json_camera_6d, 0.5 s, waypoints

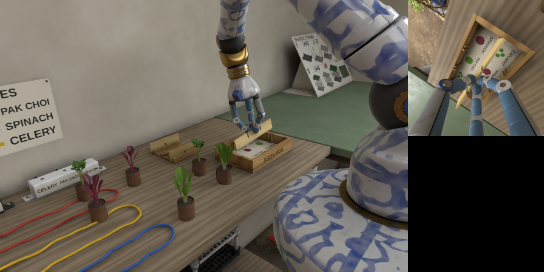R 136 -21 861, 27 93 25, -67 0 74, 0, tips 0 -9 146, 6 5 146, -5 5 146. Base. Camera 1186, -5 -93 -37
{"arm": {"position": [0.136, -0.021, 0.861], "rotation": [-0.690, 0.364, -0.626, -0.672, -0.001, 0.740], "gripper": 0.000, "thumb": [0.000, -0.009, 0.146], "index": [0.006, 0.005, 0.146], "middle": [-0.005, 0.005, 0.146]}, "base": [0.000, 0.000, 0.000]}

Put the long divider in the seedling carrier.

{"arm": {"position": [0.136, -0.015, 0.861], "rotation": [-0.698, 0.347, -0.627, -0.673, -0.019, 0.739], "gripper": 0.008, "thumb": [0.000, 0.007, 0.138], "index": [-0.012, -0.007, 0.133], "middle": [0.012, -0.007, 0.132]}, "base": [0.000, 0.000, 0.000]}
